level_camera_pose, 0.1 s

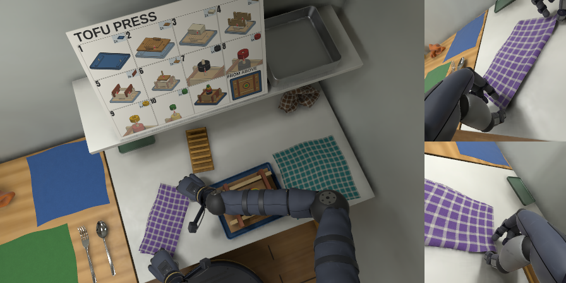R -77 1158 166, -4 100 3, -81 -5 58, 11, tips 15 28 124, 15 66 125, 6 43 74, -10 40 66, -21 39 60. L -138 1157 -50, -4 100 4, 70 5 -71, 11, tips 15 -28 124, 15 -65 126, 6 -44 74, -10 -40 66, -21 -39 60. Base. Camera 1180, 1 96 30, 100 -1 0
R481789291496600503419495558011t500500500i500500500m500500500r500500500l500500500 L465789237496600504570505429011t500500500i500500500m500500500r500500500l500500500 B500500500

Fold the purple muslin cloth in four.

R481787291496600503419495558017t500496500i500504500 L465787237496600504570505429017t500504500i500496499
